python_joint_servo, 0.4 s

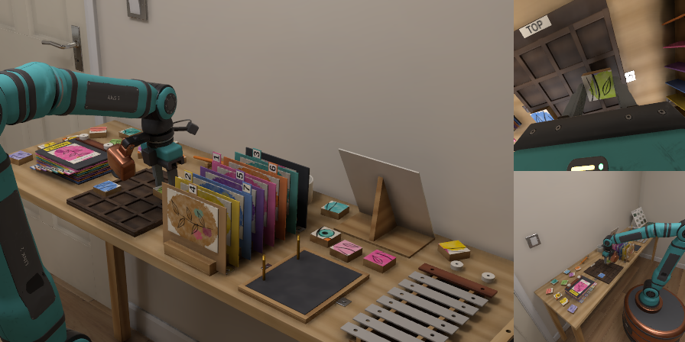R joints -3 -16 126 -2 65 -159, 492 14 59, 10 -3 -99, -30 -95 -1, 49. Camera -798 -1003 817, 79 47 -40, 51 -86 0
arm.servo_j([-0.049, -0.285, 2.198, -0.034, 1.129, -2.773])
arm.gripper.move(0.049)

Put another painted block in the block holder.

arm.servo_j([-0.003, -0.270, 2.213, -0.024, 1.092, -2.935])
arm.gripper.move(0.039)
